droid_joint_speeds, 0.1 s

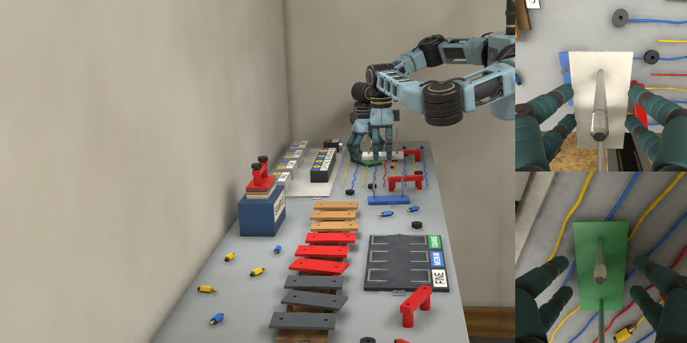R joints 93 52 -115 91 -88 68 4, 503 -283 30, 0 0 -100, -83 -56 0, 64, tips 19 -40 131, 19 40 131, -19 40 131, -19 -40 131. L joints 73 44 -73 111 -100 99 -24, 435 144 133, 0 0 -100, 1 -100 0, 50, tips 19 33 131, 19 -34 131, -19 -34 131, -19 33 131. Torso joints 739. Base. Camera 387 2190 596, 19 -95 -24, -98 -18 -6

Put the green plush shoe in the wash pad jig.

[0.02, -0.08, -0.16, -0.04, 0.04, -0.14, 0.02, 0.42, 0.000, 0.000, 0.000, 0.000, 0.000, 0.000, 0.000, 0.000, 0.000, 0.000, 0.000, 0.000, -0.01, 0.00, -0.01, 0.01, -0.01, -0.01, 0.00, 0.68, 0.000, 0.000, 0.000, 0.000, 0.000, 0.000, 0.000, 0.000, 0.000, 0.000, 0.000, 0.000, 0.006, 0.000, 0.000, 0.00]
